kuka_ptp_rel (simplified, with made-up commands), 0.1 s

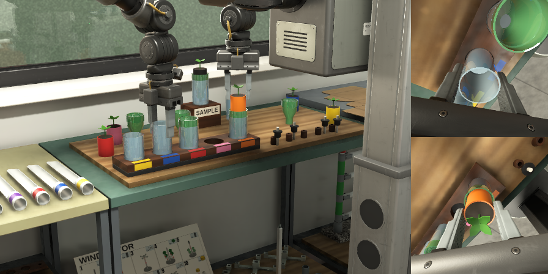R joints 102 -9 -112 100 -64 8 57, 421 42 162, 0 0 -100, -64 -77 0, 42. L joints 97 40 -123 121 -62 -10 92, 422 282 102, 0 0 -100, -97 -26 0, 48. Torso joints 769. Base. Camera -857 986 518, 80 -52 -29, -55 -84 -1

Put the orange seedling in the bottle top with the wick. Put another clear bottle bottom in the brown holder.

R: PTP_REL {A1 -0.70, A2 -0.05, A3 -0.46, A4 -0.27, A5 0.24, A6 -0.63, A7 -0.24}
R: GRIP(39.5)
L: PTP_REL {A1 -0.58, A2 -0.17, A3 -0.02, A4 -0.41, A5 0.23, A6 -0.39, A7 -0.23}
L: GRIP(47.1)
